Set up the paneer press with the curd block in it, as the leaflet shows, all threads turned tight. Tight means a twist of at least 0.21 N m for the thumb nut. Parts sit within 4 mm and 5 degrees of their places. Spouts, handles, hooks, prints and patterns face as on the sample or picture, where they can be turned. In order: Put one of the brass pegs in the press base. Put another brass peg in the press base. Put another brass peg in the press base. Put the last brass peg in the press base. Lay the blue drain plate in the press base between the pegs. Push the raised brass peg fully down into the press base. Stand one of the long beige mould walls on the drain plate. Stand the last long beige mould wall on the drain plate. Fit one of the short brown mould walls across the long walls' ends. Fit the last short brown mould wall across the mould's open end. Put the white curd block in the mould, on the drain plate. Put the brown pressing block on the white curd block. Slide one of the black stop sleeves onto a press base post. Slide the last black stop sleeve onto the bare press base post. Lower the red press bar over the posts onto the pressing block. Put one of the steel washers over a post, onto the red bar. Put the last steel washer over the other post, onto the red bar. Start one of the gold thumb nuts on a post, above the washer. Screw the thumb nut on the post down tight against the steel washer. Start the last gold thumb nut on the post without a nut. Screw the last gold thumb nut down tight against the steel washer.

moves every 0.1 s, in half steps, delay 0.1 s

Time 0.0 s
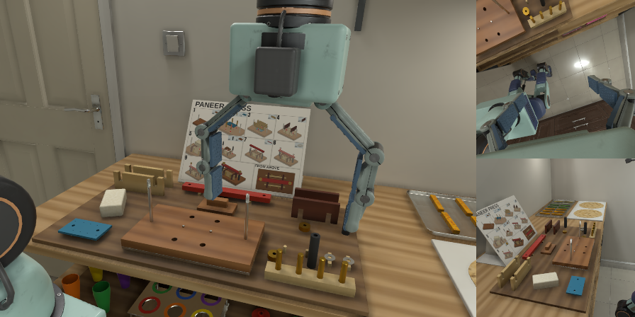C521 R514541322501600500593499462138e429454301

hold
B500498502
B501491507
B501483514
B502476519
B502472523
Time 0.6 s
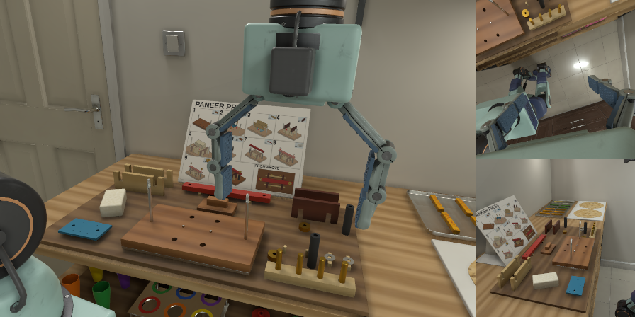C521 R518541323501600500594499465138e433454300

B503470524
B503471524
B502475520
B501481516
B501489509
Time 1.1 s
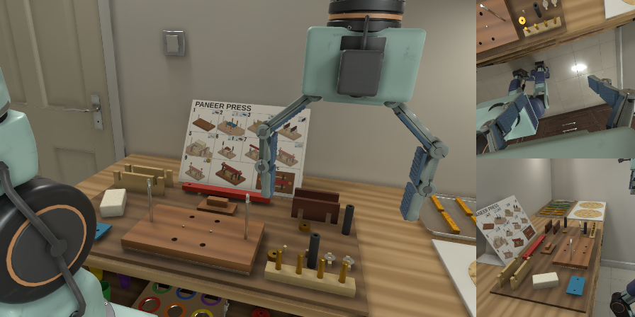C521 R531541326501600500596499473138e449454296

hold
hold
hold
hold
hold
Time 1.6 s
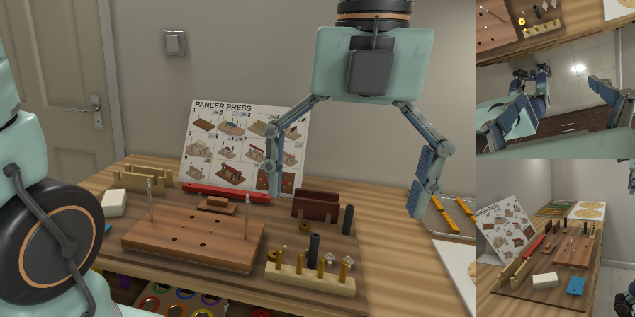C521 R533541327501600500597499474138e452454296

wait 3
R507496513500506500460
R516494529500514500460
R530494554500528500460
R543498577500540500460
R552502595500548500460
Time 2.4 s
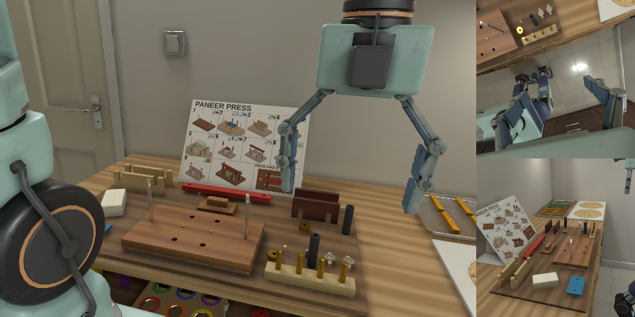C521 R536540333501600500593499463117e455453303

R554512599500550500460
R550538590500548500460
R543566577501540498460
R531590557501530498465
R522606539503522499500
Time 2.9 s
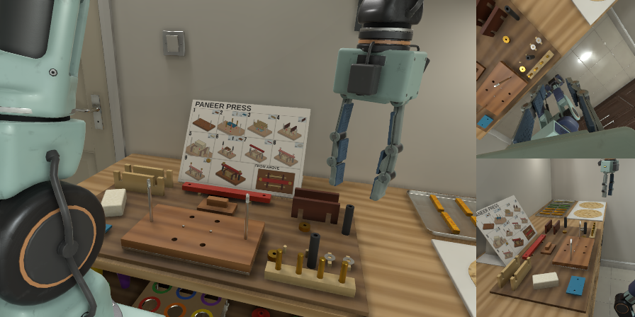C521 R550548358500600499568499427045e469457332

R518614530504518497500
R516612529502516496500
R515604528501516498500
R514594525501514498500
R511568517501510498500
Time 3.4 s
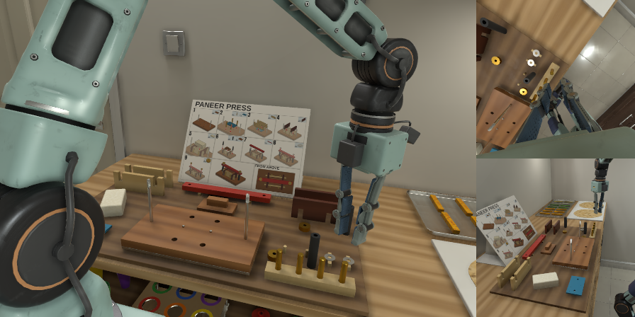C521 R555578368500600500554500416025e480466350

R506540510501506498500
R503518504
R500506500
hold
hold
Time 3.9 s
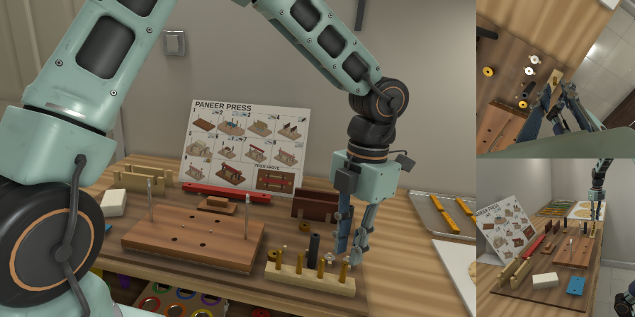C521 R557588370501600500550499413025e484470355

hold
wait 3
R499512502
R499524502e505512516
R501534503
R501538503
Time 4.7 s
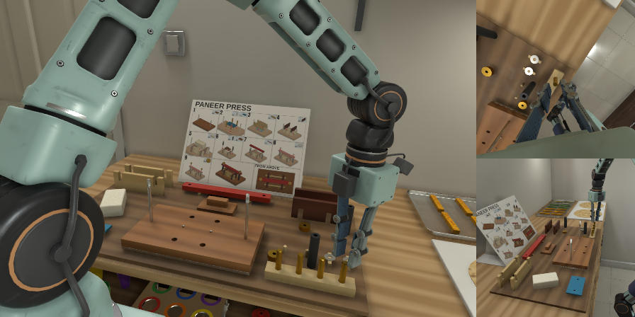C521 R557591371501600500550500413025e485471356

R500536500
R499528497
R498514499
R499504502
hold
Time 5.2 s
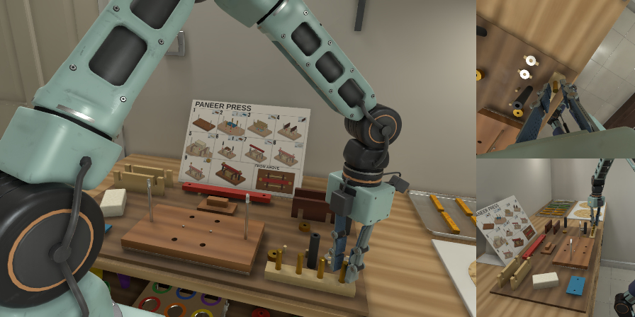C521 R557599371501600500550500413025e488475359

R500500500500500500475
hold
hold
hold
hold
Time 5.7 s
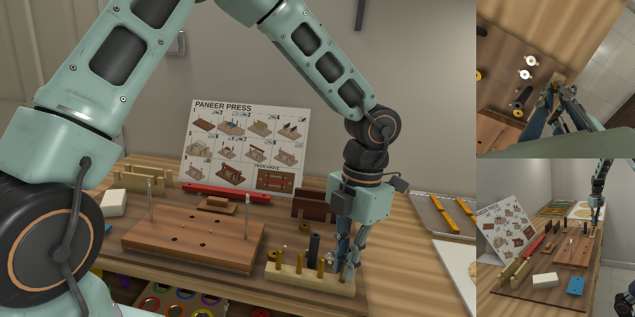C521 R557599371501600500550500413011e488475359

hold
hold
hold
R500484500
R499468502
R491450509
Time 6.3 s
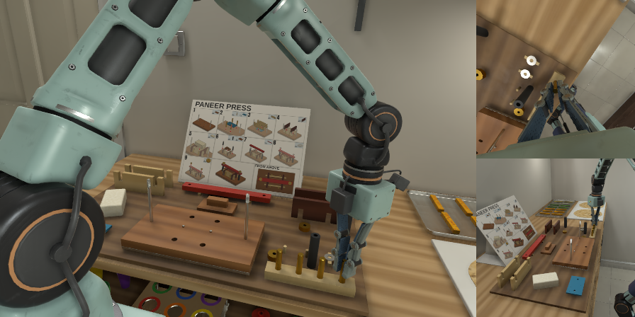C521 R557597371501600500550500413010e487474359

R482436517
R466424534
R449422550
R432434564
R423454573
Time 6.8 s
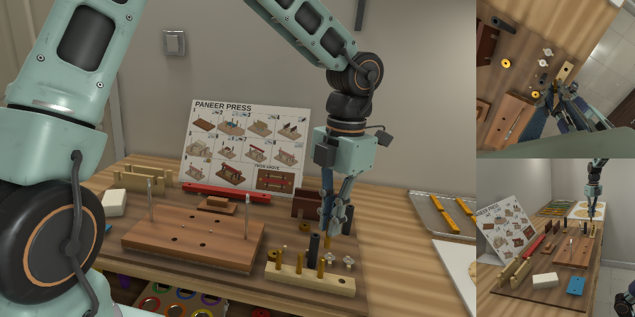C521 R547578380501600500550499413010e476466353

R419476577
R414492581
R412500580501500503500
R411500579
R408500571e459502510
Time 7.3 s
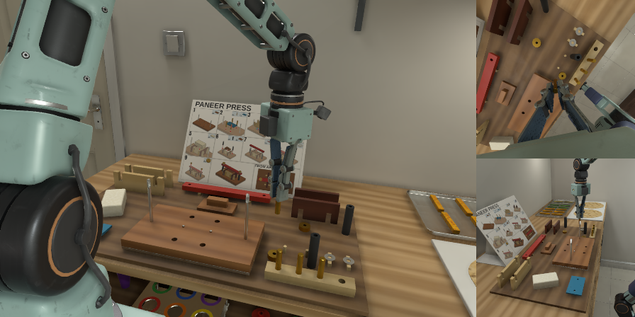C521 R524573402501600500550500413010e463463353

R407502562e458500507
R410516545
R420532532
R431552524
R440562520
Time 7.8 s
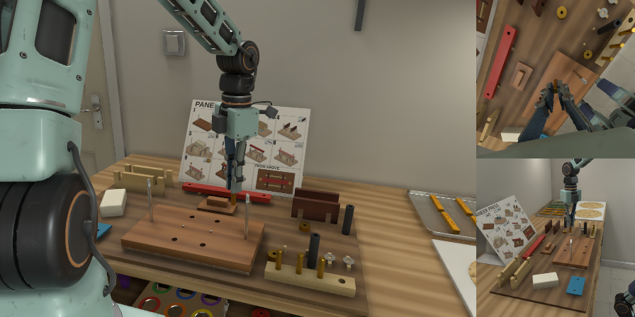C521 R500578415501600500550500413010e453464355

R459554513
R478536507
R493514501
R498504499
hold
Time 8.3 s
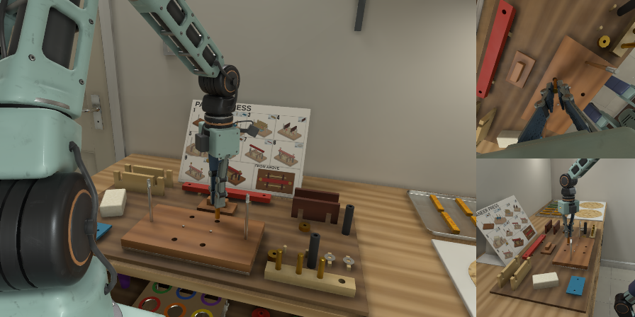C521 R492589418500600501550501413010e450467360

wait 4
R499502502
R500506504
R500510504
R499510502
R500510500
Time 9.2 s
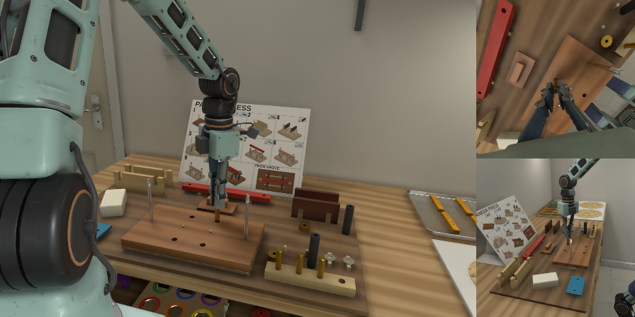C521 R492590419500600501550500413010e450467361

R500510500
R500512500
R500512500
R500512500
R500512500
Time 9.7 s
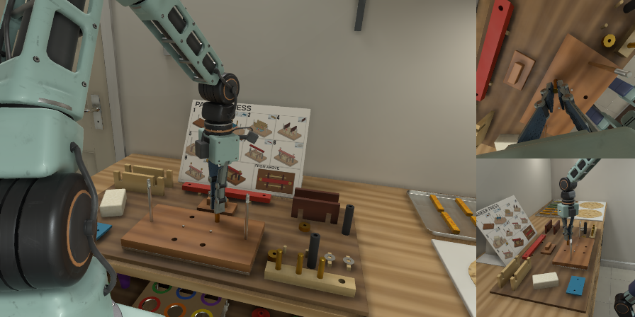C521 R492593419500600501550501413010e451468363

R500514500
R500516500
R500516500
R500516500
R500516500
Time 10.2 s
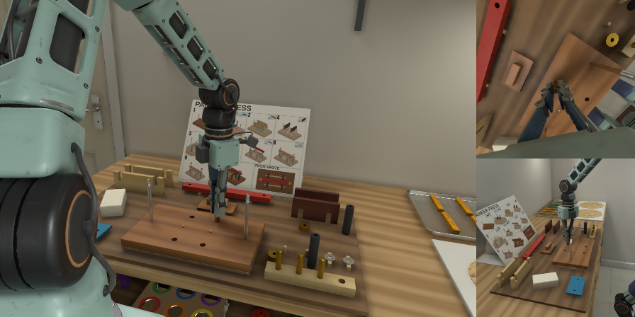C521 R492596419500600501550501413010e451469364

R500512500
R500500500
hold
hold
hold
hold
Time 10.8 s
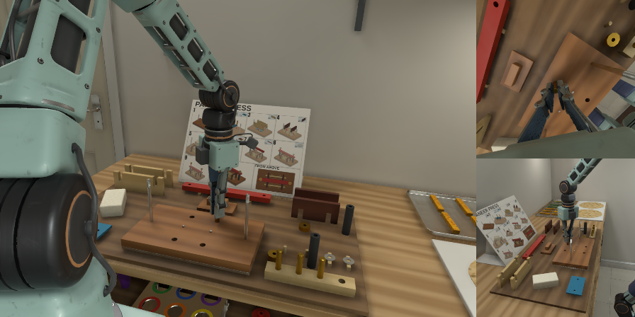C521 R492596419500600501550501413010e451470365

hold
R500500500500500500513
R500498500
hold
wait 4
R500486500
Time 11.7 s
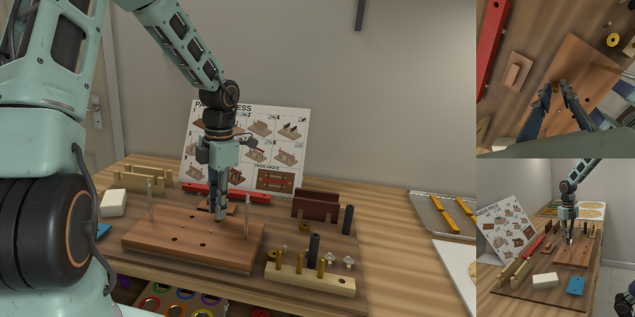C521 R492596419500600501550501413023e451470365

R500470500
R503456499
R511450497
R534456491
R559466483
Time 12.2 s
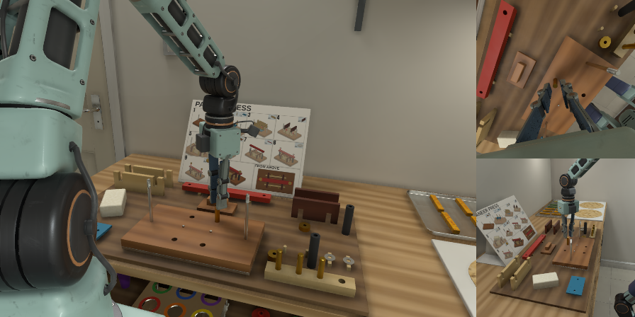C521 R493587418500600501550501413024e451466360

R586480475
R604490466
R609498456
R607500448
R597500431
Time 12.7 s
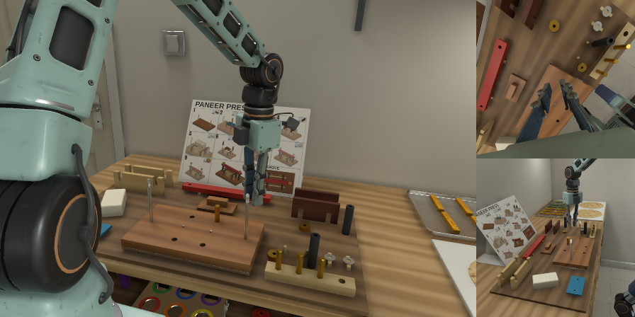C521 R516582410500600501550501413024e461467359

R585500420
R573500409
R564502405499500497500e525494479
R553514408
R544524417
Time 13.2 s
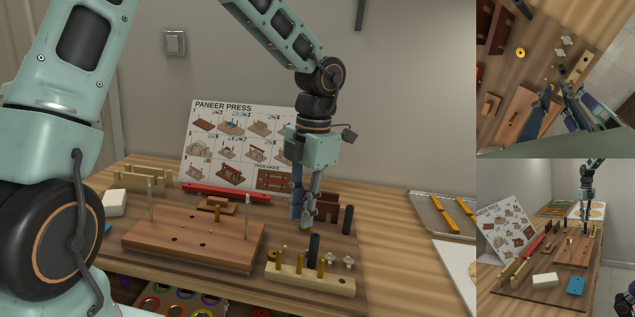C521 R539582388500600501550500413024e472466355

R529526441
R517522468
R507514488
hold
hold
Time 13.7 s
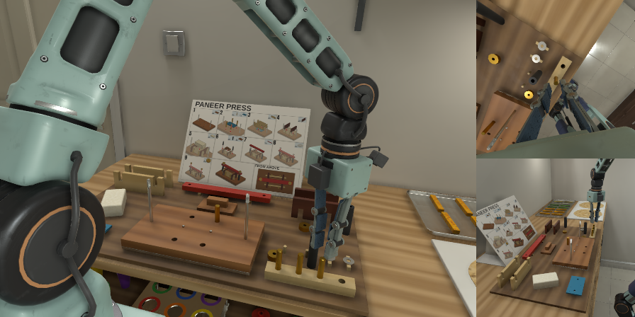C521 R546588374501600500550500413024e478467353

hold
hold
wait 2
R499512502
R499524502
R500534500
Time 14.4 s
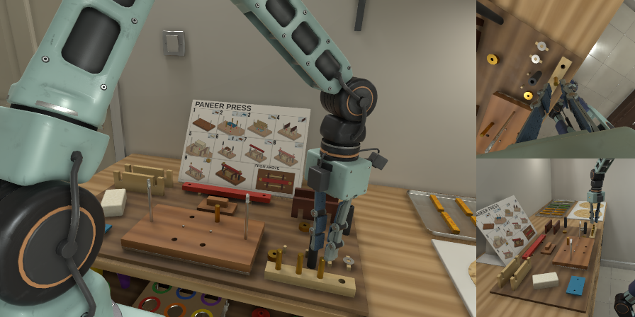C521 R546590374501600500550500413024e478467354

R501538498
R498538499
R500528500
R501514498
R500504500
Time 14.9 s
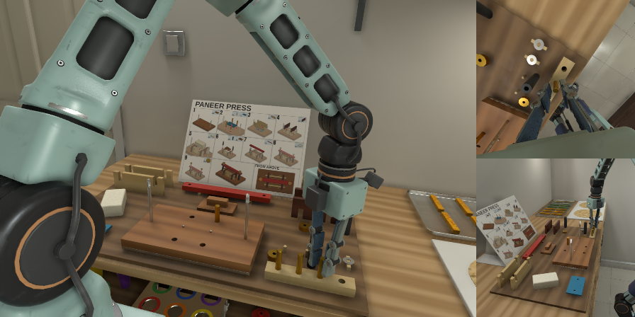C521 R547599374501600500550500413023e482471357

hold
R499500502500500500476
hold
hold
hold
